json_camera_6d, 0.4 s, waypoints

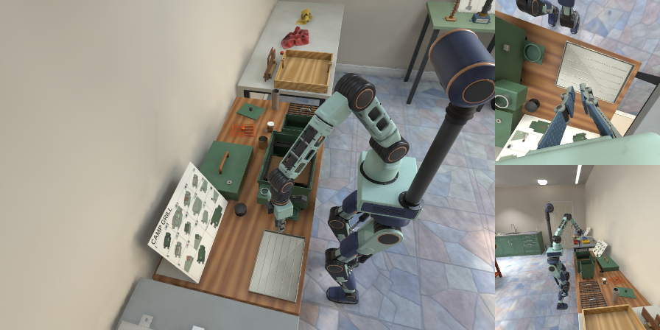R 124 237 1269, 5 66 75, 32 70 -64, 15. Base. Camera 1304, -5 -68 -74
{"arm": {"position": [0.124, 0.237, 1.269], "rotation": [0.945, -0.275, 0.174, 0.322, 0.699, -0.639], "gripper": 0.015}, "base": [0.000, 0.000, 0.000]}

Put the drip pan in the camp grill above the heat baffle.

{"arm": {"position": [0.099, 0.382, 1.223], "rotation": [0.999, -0.023, -0.044, -0.012, 0.749, -0.662], "gripper": 0.015}, "base": [0.000, 0.000, 0.000]}
